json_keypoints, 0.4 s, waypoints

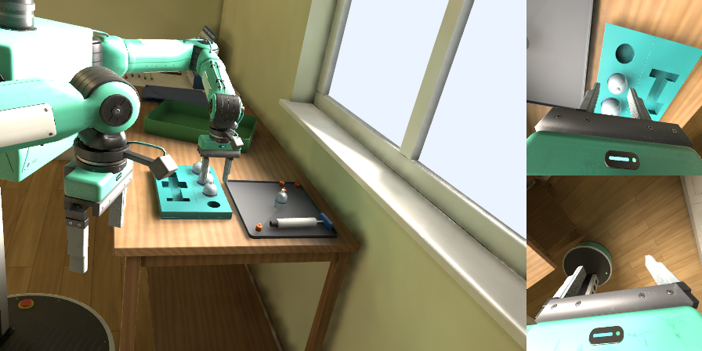R 421 -396 242, 0 0 -100, 0 -100 0, 110. L 481 225 77, 0 0 -100, -90 -44 0, 51. Base. Camera 652 -928 633, -3 91 -41, 98 11 18
{"right": {"points": [421.2, -396.3, 361.8, 421.1, -331.2, 241.9, 421.1, -461.2, 241.7]}, "left": {"points": [481.1, 225.0, 196.7, 449.2, 209.5, 76.7, 513.1, 240.9, 76.7]}, "base": [0.0, 0.0, 0.000]}

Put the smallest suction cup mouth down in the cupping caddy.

{"right": {"points": [421.6, -396.3, 361.6, 421.4, -331.2, 241.7, 421.4, -461.2, 241.6]}, "left": {"points": [634.2, 261.3, 217.4, 602.0, 245.8, 97.4, 665.8, 277.4, 97.4]}}
